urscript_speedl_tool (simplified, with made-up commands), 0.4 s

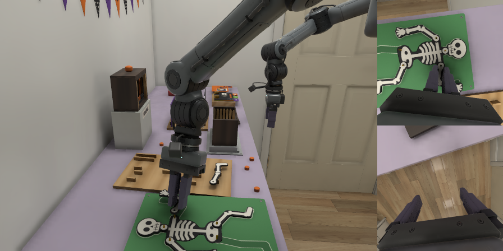R 345 419 1094, -1 100 -1, 19 1 98, 94. L -27 397 518, -14 94 -31, -91 0 41, 15. Base. Camera 441, 0 37 93, 100 1 0

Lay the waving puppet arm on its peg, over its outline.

right: speedl(in_tool([0.000, 0.000, 0.000, 0.00, 0.00, 0.00]), a=5)
right: rq_move(0)
left: speedl(in_tool([-0.011, 0.001, 0.027, 0.00, 0.00, 0.00]), a=5)
left: rq_move(255)
set_base([0.000, 0.000, 0.000])
